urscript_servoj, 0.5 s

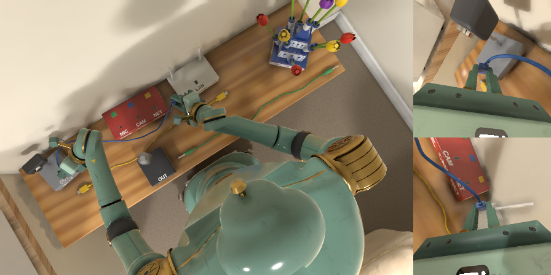R joints 9 8 -41 102 10 -65 -20, 451 -12 104, 69 30 -67, 73 -22 65, 19. L joints 24 18 -18 76 19 -127 78, 451 439 100, -3 77 -64, 43 -57 -70, 19. Torso joints 442. Base. Camera 205 26 1227, 7 -5 -100, -54 -84 0
servoj([0.1537, 0.1345, -0.7142, 1.7816, 0.1813, -1.1410, -0.3463]) # right
rq_move(211) # right
servoj([0.4170, 0.3159, -0.3184, 1.3268, 0.3252, -2.2239, 1.3587]) # left
rq_move(211) # left
set_torso([0.442])
set_base([0.000, 0.000, 0.0000])

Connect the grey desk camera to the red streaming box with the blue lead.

servoj([0.3293, 0.1099, -0.7914, 1.5953, 0.4879, -0.9872, -0.4675]) # right
rq_move(255) # right
servoj([0.4306, 0.2586, -0.2142, 1.2723, 0.2074, -2.1787, 1.6347]) # left
rq_move(255) # left
set_base([0.000, 0.000, -0.0001])
